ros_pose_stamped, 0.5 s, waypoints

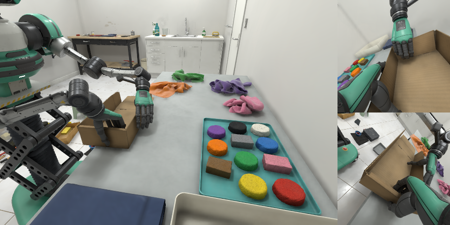R 566 -160 846, 15 -16 -98, -1 99 -16, 21, tips 16 32 123, 21 67 125, 4 68 125, -12 69 121, -27 66 109. L 616 -8 840, -8 -26 -96, -45 87 -19, 96, tips 15 27 115, 21 -120 115, 4 -120 117, -12 -121 113, -28 -116 93. Base. Camera 879 -609 1228, -18 86 -47, 98 21 0
right_pose: {position: {x: 0.5664, y: -0.1600, z: 0.8464}, orientation: {x: -0.009, y: 0.994, z: -0.080, w: 0.076}}
right_gripper: {position: 0.0206}
right_thumb: {thumb_x: 0.0158, thumb_y: 0.0317, thumb_z: 0.1230}
right_index: {index_x: 0.0207, index_y: 0.0671, index_z: 0.1246}
right_middle: {middle_x: 0.0044, middle_y: 0.0676, middle_z: 0.1250}
right_ring: {ring_x: -0.0123, ring_y: 0.0689, ring_z: 0.1215}
right_little: {little_x: -0.0270, little_y: 0.0662, little_z: 0.1092}
left_pose: {position: {x: 0.6157, y: -0.0084, z: 0.8400}, orientation: {x: 0.224, y: -0.965, z: 0.117, w: 0.070}}
left_gripper: {position: 0.0960}
left_thumb: {thumb_x: 0.0153, thumb_y: 0.0271, thumb_z: 0.1147}
left_index: {index_x: 0.0212, index_y: -0.1198, index_z: 0.1153}
left_middle: {middle_x: 0.0041, middle_y: -0.1199, middle_z: 0.1169}
left_ring: {ring_x: -0.0123, ring_y: -0.1206, ring_z: 0.1131}
left_little: {little_x: -0.0280, little_y: -0.1161, little_z: 0.0933}
base: {forward: 0.0000, left: 0.0000, turn_left: 0.000}

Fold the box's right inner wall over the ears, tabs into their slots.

right_pose: {position: {x: 0.5677, y: -0.1608, z: 0.8458}, orientation: {x: -0.013, y: 0.995, z: -0.059, w: 0.079}}
right_gripper: {position: 0.0003}
right_thumb: {thumb_x: 0.0167, thumb_y: 0.0444, thumb_z: 0.1196}
right_index: {index_x: 0.0207, index_y: 0.0606, index_z: 0.1234}
right_middle: {middle_x: 0.0044, middle_y: 0.0624, middle_z: 0.1239}
right_ring: {ring_x: -0.0123, ring_y: 0.0667, ring_z: 0.1215}
right_little: {little_x: -0.0280, little_y: 0.0639, little_z: 0.1092}
left_pose: {position: {x: 0.6133, y: -0.0084, z: 0.8285}, orientation: {x: 0.212, y: -0.966, z: 0.132, w: 0.066}}
left_thumb: {thumb_x: 0.0063, thumb_y: 0.0202, thumb_z: 0.1166}
left_index: {index_x: 0.0237, index_y: -0.1189, index_z: 0.1159}
left_middle: {middle_x: 0.0042, middle_y: -0.1200, middle_z: 0.1168}
left_ring: {ring_x: -0.0124, ring_y: -0.1208, ring_z: 0.1130}
left_little: {little_x: -0.0283, little_y: -0.1176, little_z: 0.0927}
base: {forward: 0.0001, left: 0.0001, turn_left: 0.000}
